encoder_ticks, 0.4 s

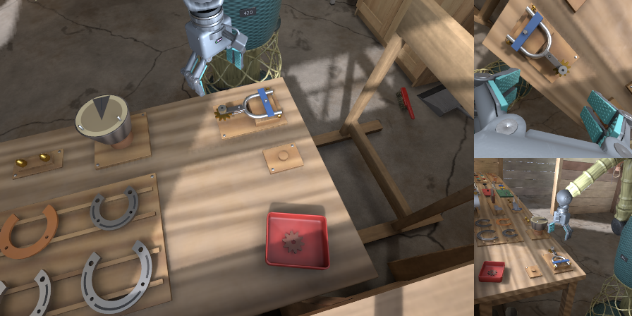R joints 170 -4 4 120 4 -50 151, 587 -166 995, 0 0 -100, 51 -86 0, 112. Torso joints 459. Base. Camera 1060 -191 1452, -46 6 -88, 20 98 -4
3977,2005,2095,3412,2095,1482,3767,112,459,0,0,2048

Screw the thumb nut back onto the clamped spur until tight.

3980,2165,2203,3424,1875,1452,3921,112,459,0,0,2048
